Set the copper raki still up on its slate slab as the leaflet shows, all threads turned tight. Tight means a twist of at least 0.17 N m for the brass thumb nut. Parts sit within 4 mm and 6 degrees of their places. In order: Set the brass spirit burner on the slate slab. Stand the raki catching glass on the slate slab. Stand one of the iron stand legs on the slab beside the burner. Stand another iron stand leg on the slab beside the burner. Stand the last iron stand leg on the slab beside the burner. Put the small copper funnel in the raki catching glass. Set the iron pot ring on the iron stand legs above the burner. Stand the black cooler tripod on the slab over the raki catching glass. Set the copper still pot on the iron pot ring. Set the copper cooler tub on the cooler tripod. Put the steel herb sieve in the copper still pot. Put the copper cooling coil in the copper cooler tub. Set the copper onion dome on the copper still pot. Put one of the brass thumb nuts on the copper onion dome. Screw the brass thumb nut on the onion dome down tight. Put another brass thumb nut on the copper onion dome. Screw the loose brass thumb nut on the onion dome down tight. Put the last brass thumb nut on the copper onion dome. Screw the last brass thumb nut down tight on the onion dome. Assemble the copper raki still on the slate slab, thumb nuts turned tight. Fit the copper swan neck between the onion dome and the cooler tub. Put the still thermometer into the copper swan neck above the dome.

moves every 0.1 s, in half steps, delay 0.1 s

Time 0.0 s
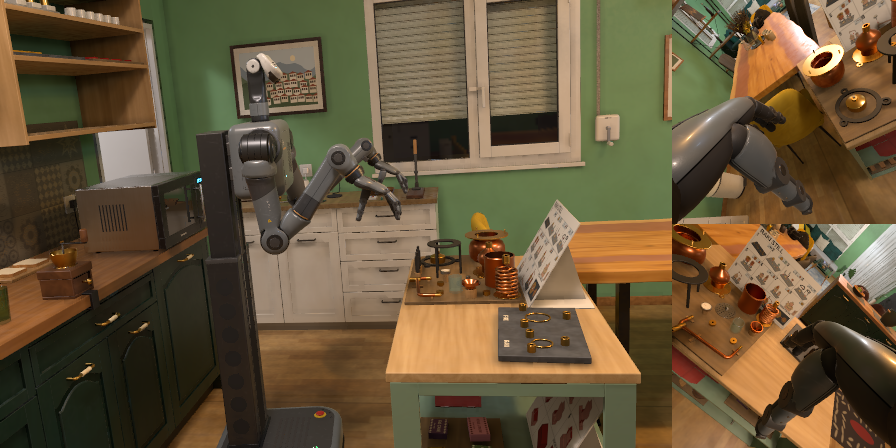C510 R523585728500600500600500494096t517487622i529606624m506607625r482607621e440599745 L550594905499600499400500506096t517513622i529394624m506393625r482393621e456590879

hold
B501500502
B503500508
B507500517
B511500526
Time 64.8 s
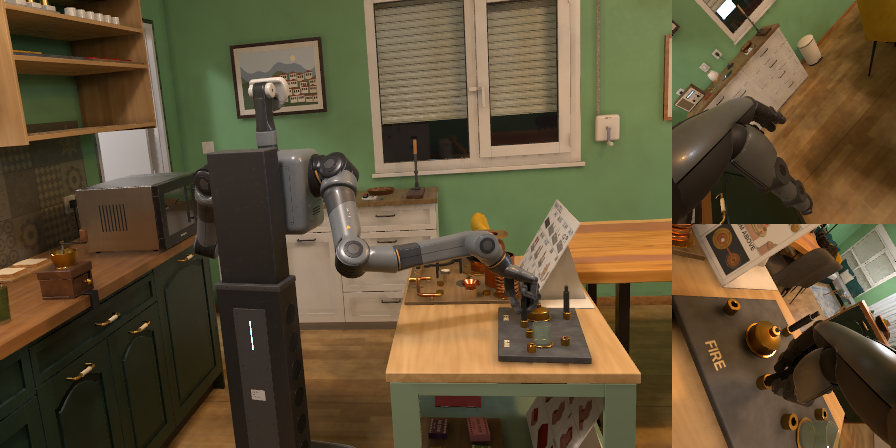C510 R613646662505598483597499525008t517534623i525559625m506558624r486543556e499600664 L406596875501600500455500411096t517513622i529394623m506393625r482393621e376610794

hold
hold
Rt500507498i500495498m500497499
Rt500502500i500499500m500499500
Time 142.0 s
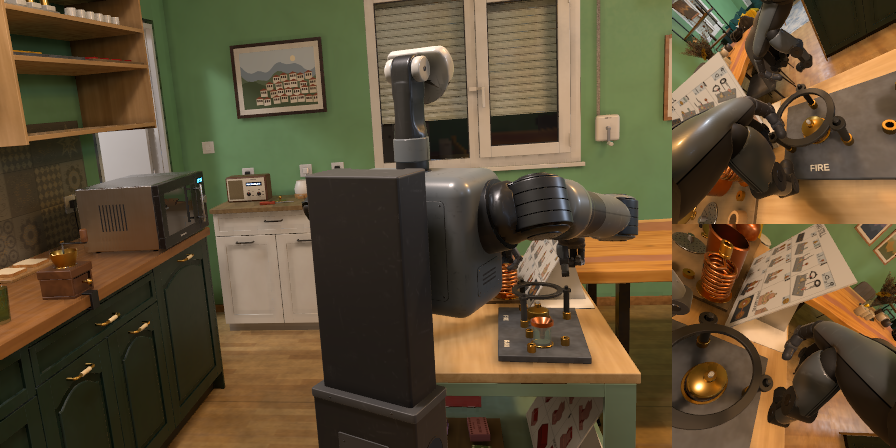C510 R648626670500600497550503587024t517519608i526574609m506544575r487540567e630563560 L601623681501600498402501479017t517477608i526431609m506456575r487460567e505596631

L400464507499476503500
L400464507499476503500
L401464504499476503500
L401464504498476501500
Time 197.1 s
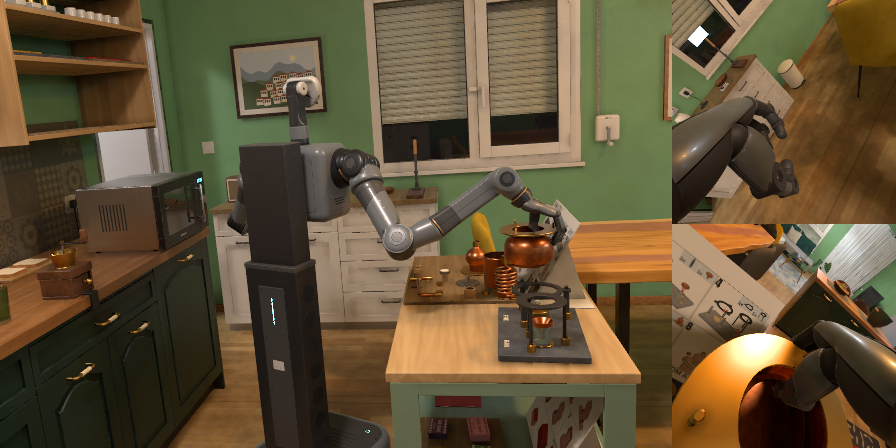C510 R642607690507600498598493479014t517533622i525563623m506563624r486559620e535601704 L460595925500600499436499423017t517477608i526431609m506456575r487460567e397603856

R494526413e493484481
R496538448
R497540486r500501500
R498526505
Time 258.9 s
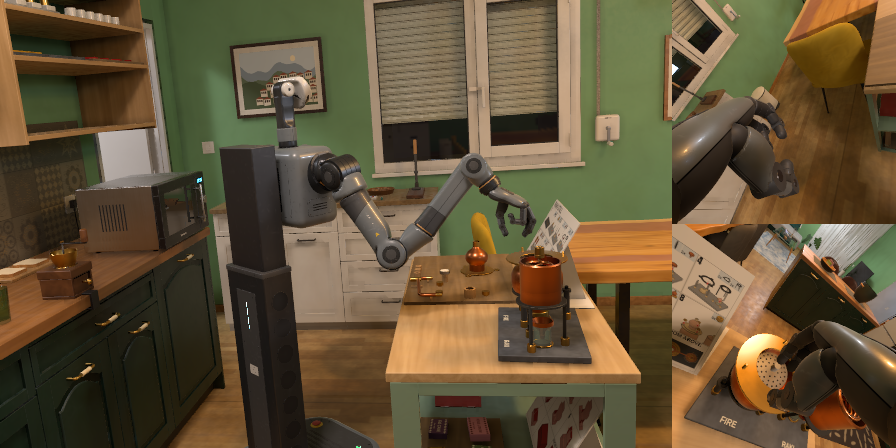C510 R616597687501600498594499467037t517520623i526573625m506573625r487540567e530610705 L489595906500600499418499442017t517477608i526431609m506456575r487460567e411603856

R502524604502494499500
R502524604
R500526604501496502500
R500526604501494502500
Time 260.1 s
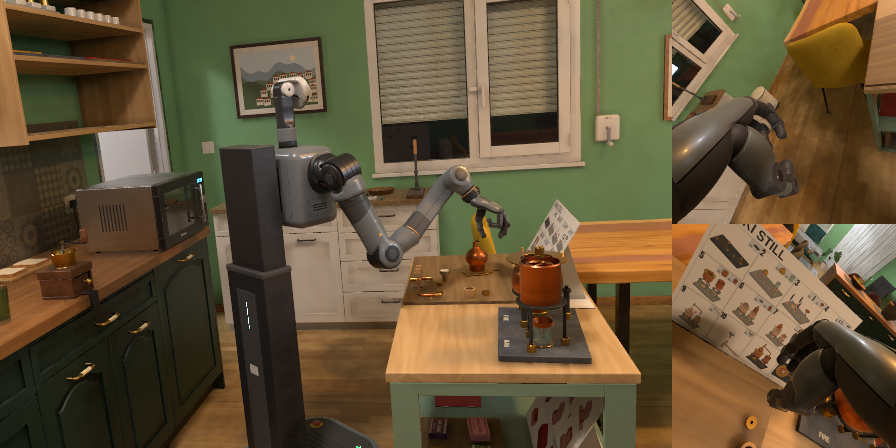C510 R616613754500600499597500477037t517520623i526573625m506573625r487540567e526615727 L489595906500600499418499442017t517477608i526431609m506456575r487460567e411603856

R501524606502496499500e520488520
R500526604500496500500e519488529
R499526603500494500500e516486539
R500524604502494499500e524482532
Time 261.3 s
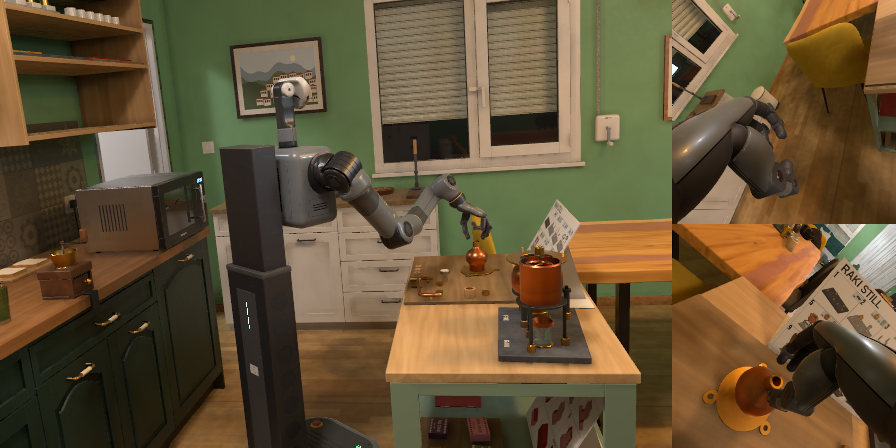C510 R616628813499600499599501486037t517520623i526573625m506573625r487540567e538604748 L489596907500600499418499442017t517477608i526431609m506456575r487460566e411603856

hold
hold
hold
hold
hold
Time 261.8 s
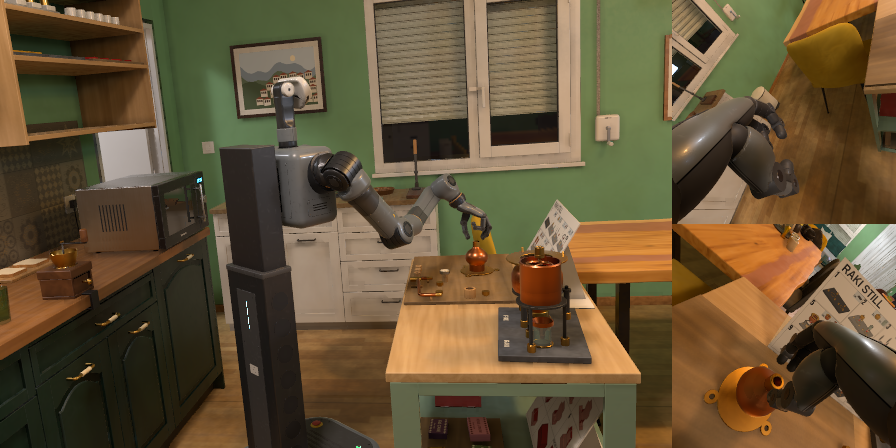C510 R616628813499600500599501486037t517520623i526573625m506573625r487540567e538604748 L489595906500600499418499442017t517477608i526431609m506456575r487460567e411603856

R501502497
hold
R502500499
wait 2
R499514498t500502500i500497500m500497500
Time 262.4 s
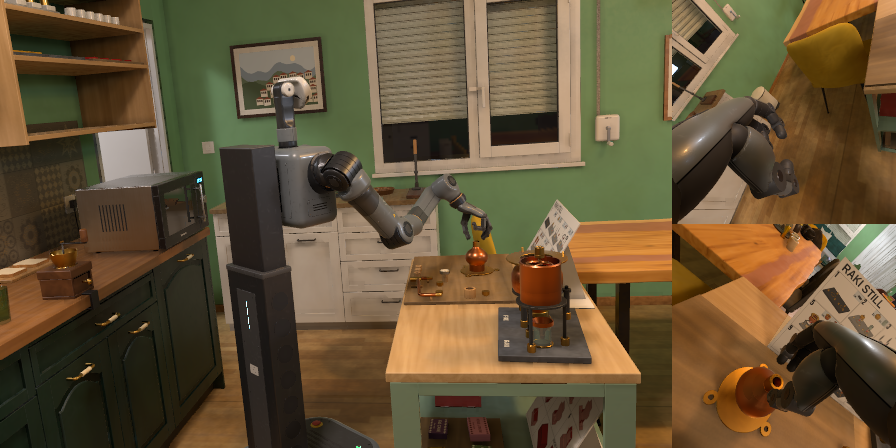C510 R617628813499600500599501486037t517520623i526573625m506573625r487540567e538604748 L489595906500600499418499442017t517477608i526431609m506456575r487460567e411603856

R501528497t500504500i499494500m500495500
R501532497498502501500t500504500m500495500
R499526498t500504500i499494500m500495500
R499516498t500503500i499494500m500495500
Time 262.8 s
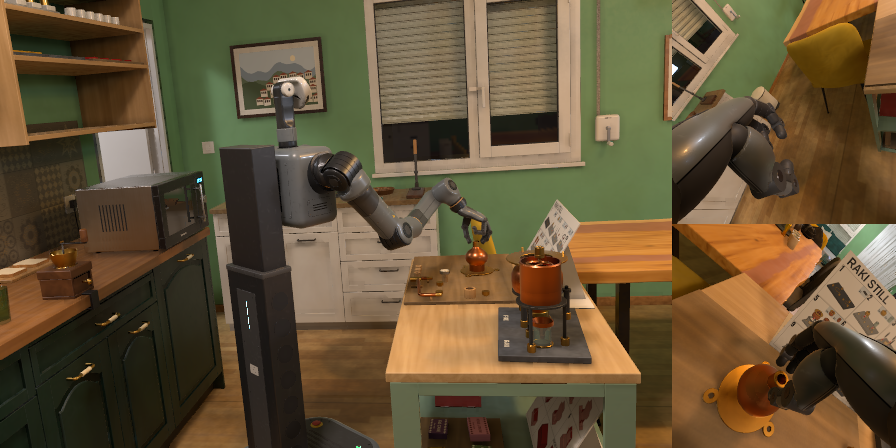C510 R617633812499600499599501485029t517523623i525569625m506569625r487540567e537605748 L489595906500600499418499442017t517477608i526431609m506456575r487460567e411603856

Rt500503500i499494500m500495500
Rt500503500i499494500m500495500
Rt500504500i499494500m500495500
R500500500t500499500i500498499m500495500
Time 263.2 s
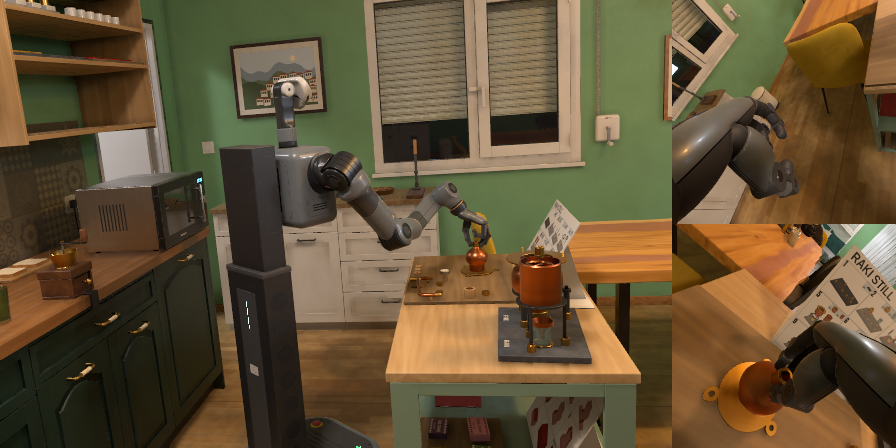C510 R617635812499600499599501485020t517526623i525562625m506563625r487540567e537605747 L489595906500600499418499442017t517477608i526431609m506456575r487460567e411603856

Ri500499499m500495500
Rt500508498i499493498m500497498r500500499
Rt502526492i499485495m500490494r500500498
Rt505539483i498479491m500483490r500500497
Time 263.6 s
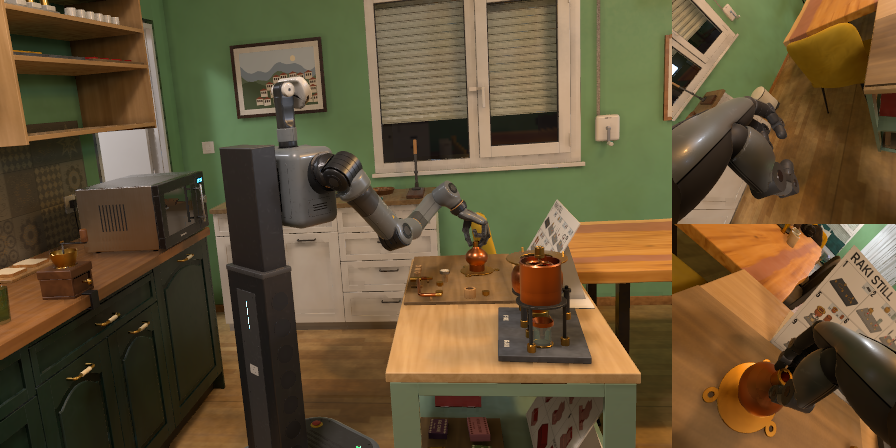C510 R617635812499600499599501485018t517526623i525561625m506560625r487540567e537605747 L489595906500600499418499442017t517477608i526431609m506456575r487460567e411603856

Rt504534487i498482493m500486493r500500497
Rt503530489i499483494m500487494r500500497
Rt504531487i499482493m500486493r500500497
Rt504533486i498481492m500485493r500500497
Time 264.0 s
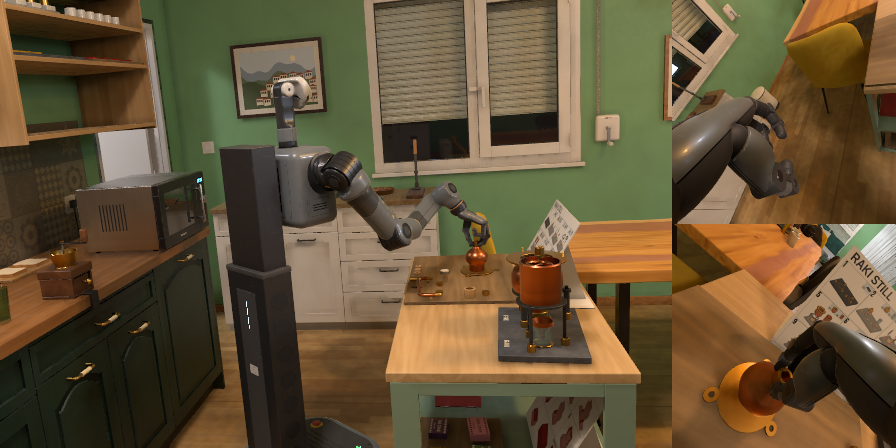C510 R617635812499600499599501485014t517529623i525560625m506559624r487540563e537605747 L489595906500600499418499442017t517477608i526431609m506456575r487460567e411603856

Rr500500497
Rt504535485i498480491m500484492r500500497
Rt505538482i498478490m500482490
Rt506540481i498477490m500481490r500501498
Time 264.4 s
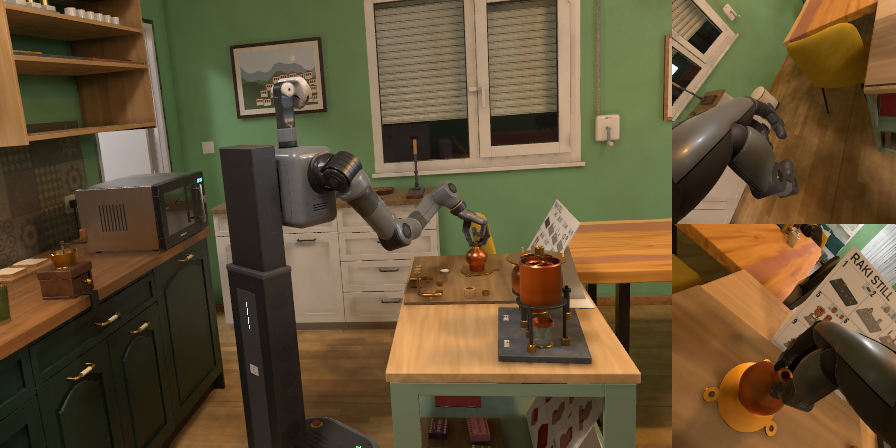C510 R617635812499600499599501485014t517529623i525560625m506560624r487540560e537605747 L489595906500600499418499442017t517477608i526431609m506456575r487460566e411603856

Rt506540480
Rr500501499
hold
Rm500482490r500501499
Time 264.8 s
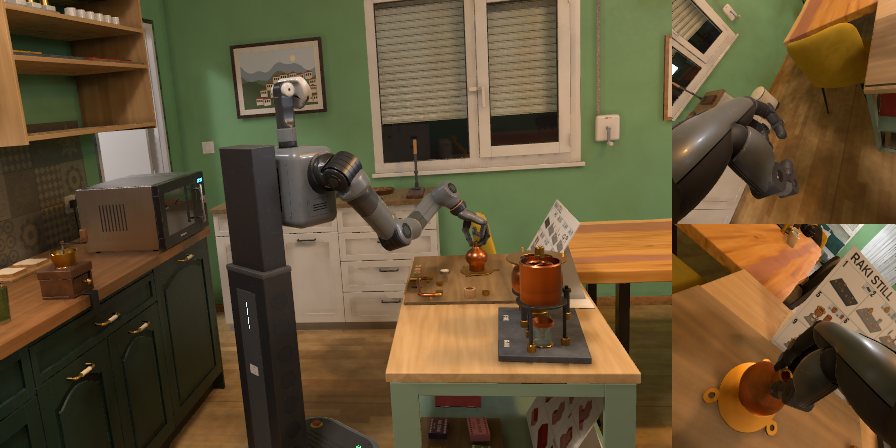C510 R617635812499600499599501485014t517529623i525559625m506559624r487541558e537605747 L489595906500600499418499442017t517477608i526431609m506456575r487460567e411603856

hold
hold
R500472500
R501442497
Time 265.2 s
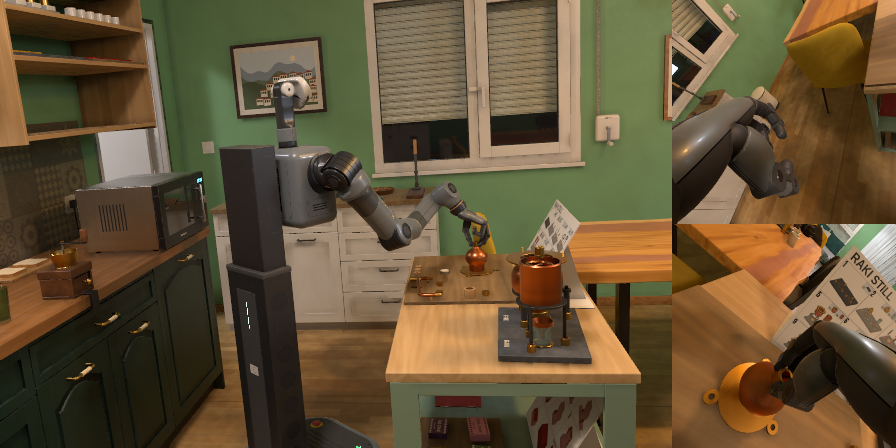C510 R616634812499600499599501485013t517529623i525559625m506559624r487542557e537605747 L489595906500600499418499442017t517477608i526431609m506456575r487460567e411603856

R503410484
R501398463499502498500
R504406437
R507426414500502500500
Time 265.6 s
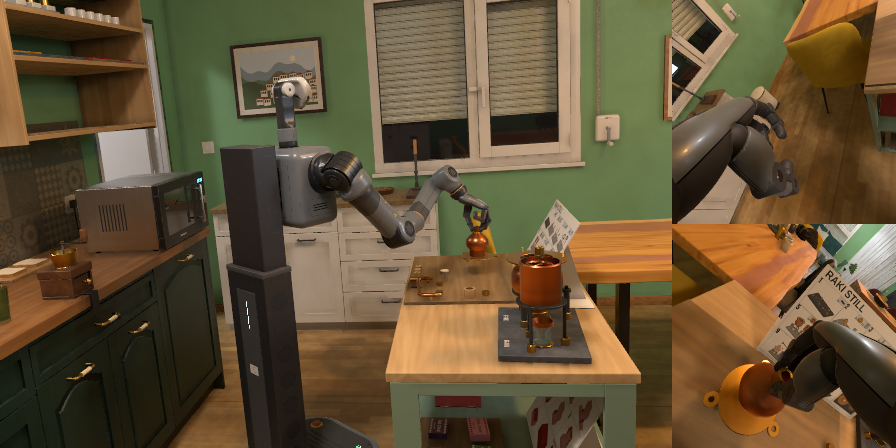C510 R617617807499600499599500484013t517530623i525559625m506560624r487542557e539604748 L489596907500600499418499442017t517477608i526431609m506456575r487460567e411603856

R508444399e510508447
R508452395500502500500e509508443
R508454395500504500500e506506447
R506456395
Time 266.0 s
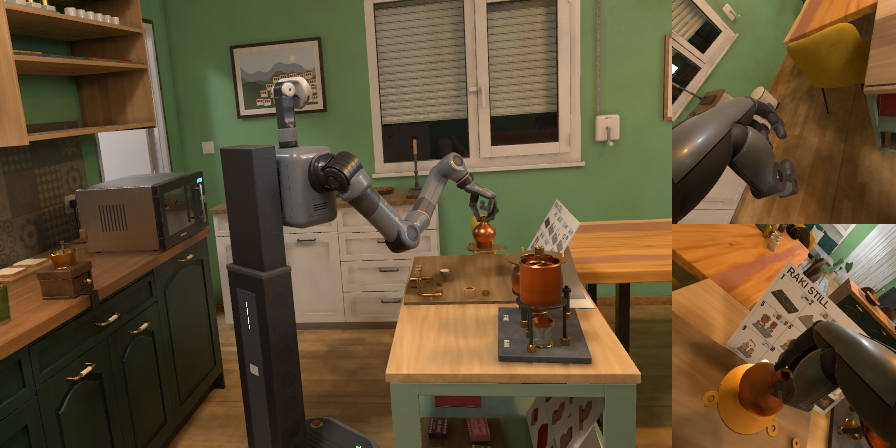C510 R619606786499600500599500483013t517530623i525559625m506560624r487542557e541605737 L490595906500600499418499442017t517477608i526431609m506456575r487460567e411603856

R508458395
R508460393498502501500
R508460393
R508458395500502500500
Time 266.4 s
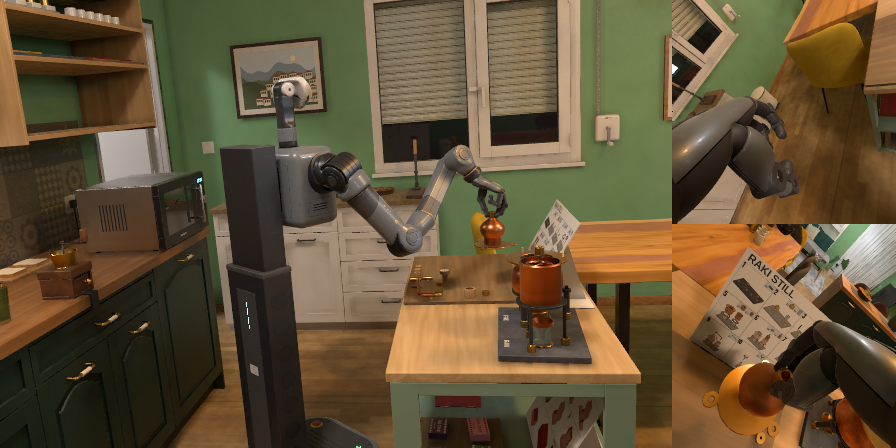C510 R621598763499600499598501482013t517530623i525559625m506560624r487542557e542606727 L489596906500600499418499442017t517477608i526431609m506456575r487460567e411603856

R508458395500502500500
R506458395
R506458395498502501500
R508458395499504498500e509484454
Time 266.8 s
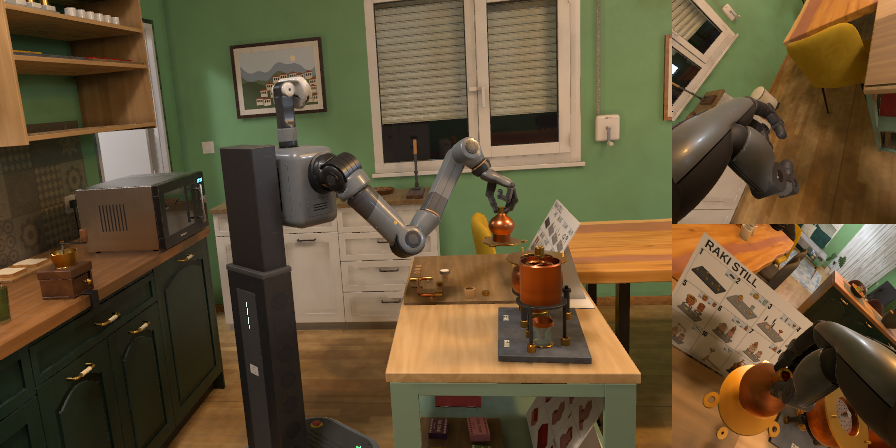C510 R623590740499600500598501481013t517530623i525559625m506560624r487542557e543605718 L489596906500600499418499442017t517477608i526431609m506456575r487460567e411603856

R508458395
R506458395
R506460395498502501500
R506458395
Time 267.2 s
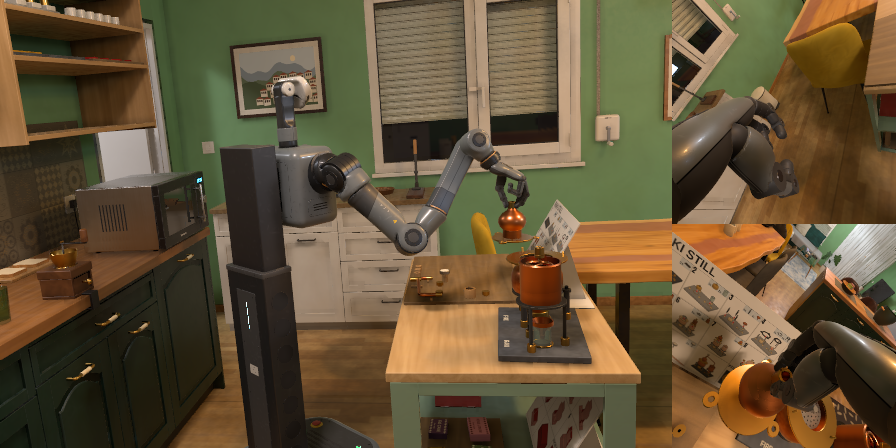C510 R625583720499600500598501479013t517530623i525559625m506560624r487542557e545601709 L489595906500600499418499442017t517477608i526431609m506456575r487460567e411603856

R506458395500502500500
R506458395500504500500
R508462395
R507468397
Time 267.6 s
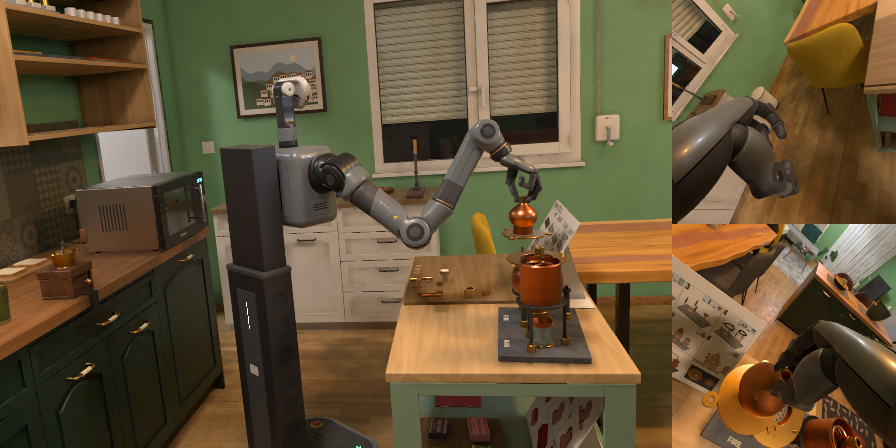C510 R627574695498600500597502477013t517530623i525559625m506560624r487542557e548595701 L489595906500600499418499442017t517477608i526431609m506456575r487460567e411603856

R506494406499502498500
R504522424
R501542457
R500546487498502501500
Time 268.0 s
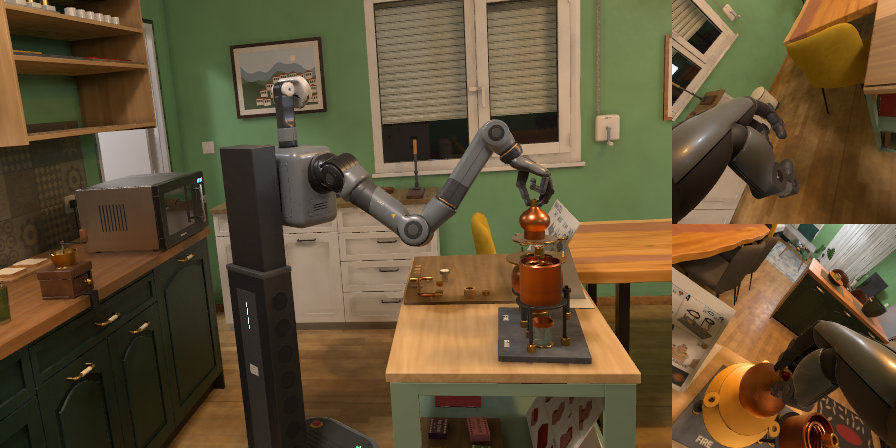C510 R629576676499600500597501476013t517530623i525559625m506560624r487542557e547591695 L489595906500600499418499442017t517477608i526431609m506456575r487460567e411603856

R498528501
hold
R497494503
hold
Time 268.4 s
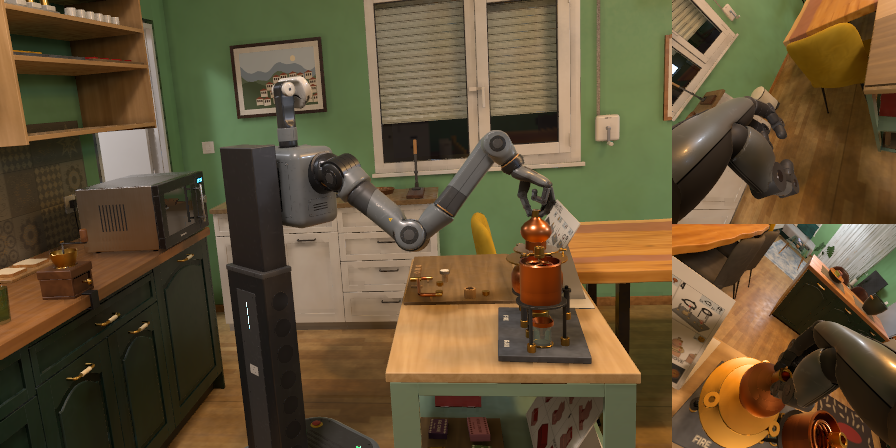C510 R629581675499600500597501475013t517530623i525559625m506560624r487542557e544595695 L490596906500600499418499442017t517477608i526431609m506456575r487460567e411603856

hold
R498494501
hold
hold
